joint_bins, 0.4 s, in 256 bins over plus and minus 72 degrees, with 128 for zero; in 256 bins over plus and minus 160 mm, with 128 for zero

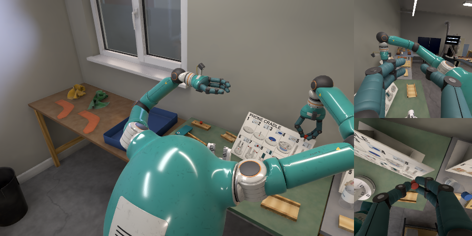R joints 130 87 -77 91 -73 104 -66, 530 -339 243, 1 0 -100, 20 -98 0, 7, tips 0 -11 145, 12 12 146, -12 13 147. L joints 91 59 -13 123 -55 45 -103, 371 -11 444, -13 -99 -1, -99 13 2, 31, tips 0 24 146, 12 -24 147, -12 -23 146. Torso joints 327. Base. Camera -472 -331 855, 72 46 -52, 54 -84 -2

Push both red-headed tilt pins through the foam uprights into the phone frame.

128 128 128 128 128 128 128 0 128 128 128 128 128 128 128 128 128 128 128 128 128 128 128 128 62 128 128 128 128 128 128 128 128 128 128 126 124 120
